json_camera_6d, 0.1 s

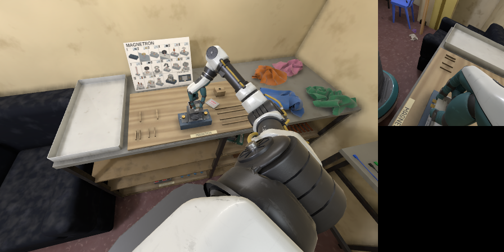R 38 -99 699, 6 80 60, -97 18 -14, 8, tips 16 29 125, 16 59 126, 7 45 63, -10 44 55, -22 43 50. Base. Head -41 53. Camera 677, 0 -60 -80
{"arm": {"position": [0.038, -0.099, 0.699], "rotation": [0.219, 0.576, -0.788, -0.974, 0.180, -0.139], "gripper": 0.008, "thumb": [0.016, 0.029, 0.125], "index": [0.016, 0.059, 0.126], "middle": [0.007, 0.045, 0.063], "ring": [-0.010, 0.044, 0.055], "little": [-0.022, 0.043, 0.050]}, "base": [0.000, 0.000, 0.000], "head": [-0.710, 0.926]}

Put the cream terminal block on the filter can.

{"arm": {"position": [0.038, -0.097, 0.698], "rotation": [0.218, 0.580, -0.785, -0.974, 0.180, -0.138], "gripper": 0.000, "thumb": [0.018, 0.047, 0.119], "index": [0.019, 0.041, 0.119], "middle": [0.007, 0.045, 0.063], "ring": [-0.011, 0.043, 0.056], "little": [-0.022, 0.043, 0.050]}, "base": [0.000, 0.000, 0.000], "head": [-0.709, 0.926]}
